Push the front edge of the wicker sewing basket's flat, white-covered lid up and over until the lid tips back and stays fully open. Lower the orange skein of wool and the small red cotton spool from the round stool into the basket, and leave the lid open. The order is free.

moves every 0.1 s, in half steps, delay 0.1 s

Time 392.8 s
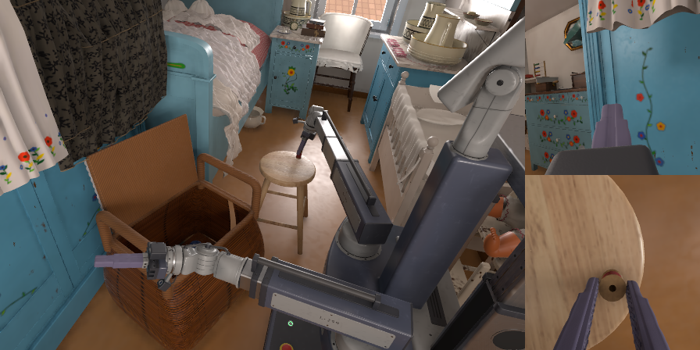C536 R573731623483598509546500589029e585669592 L423652370409473469468500595000e504669380

hold
R498492499503500508500
R497488497507500517500
R497480497512498526500
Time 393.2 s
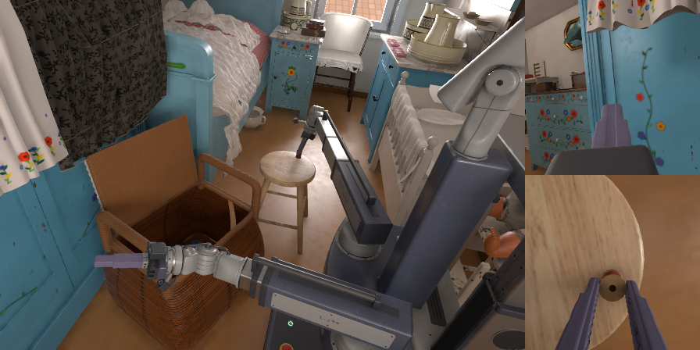C536 R573730623480598510546500589028e586669592 L423652370409473469468500595000e504669380

R496474499516498530500
R497468500518500531500
R500466500516502530500
R502468501513502525500
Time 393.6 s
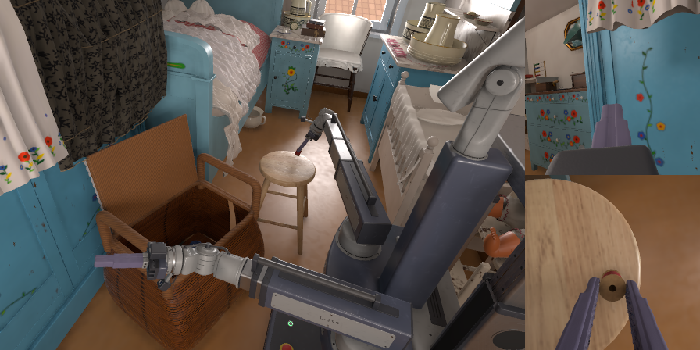C536 R572726623461590519546500589028e595669586 L424652370409473469468500595000e504669380

R502474501511500518500
R500482500506500511500
hold
hold
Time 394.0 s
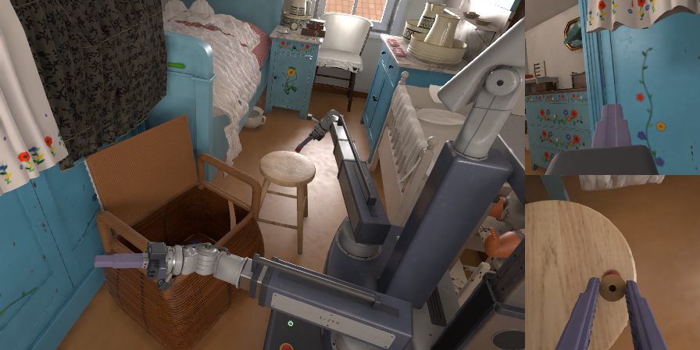C536 R573722623452584525546500589028e602669582 L424652370409473469468500595000e504669380

hold
R477490480503498505500
R453482459504494511500
R426472439506490518500
R413464430506486524500
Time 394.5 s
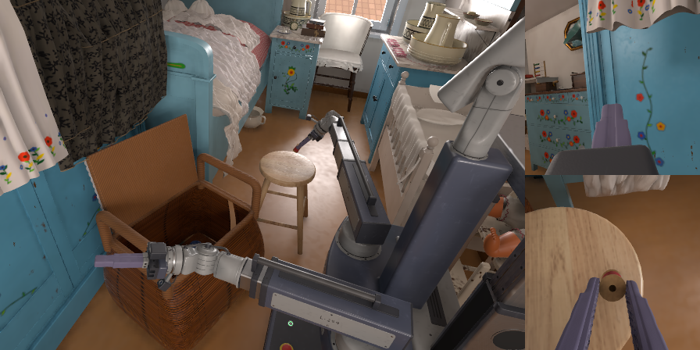C536 R569720619448582525545501589028e600669579 L424652370409473469468500595000e504669380

R402458421508484528500
R396452415508482528500
R393450416508482528500
R392448414508480528500
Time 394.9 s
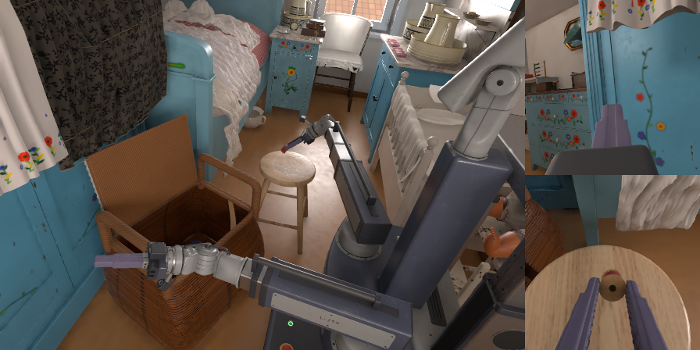C536 R550713605433571523535503594028e593669565 L423652370409473469468500595000e504669380

R396448415508480528500
R397446414505480528500
R399446412505478528500
R398446410506478526500
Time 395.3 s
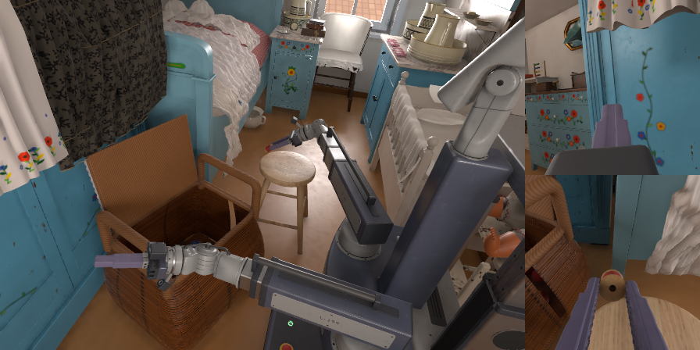C536 R530704588419556516522504597028e583669553 L423652370409473469468500595000e504669380

R401450409505478525500
R402452405504478522500
R404456404503476521500
R405462399503476518500
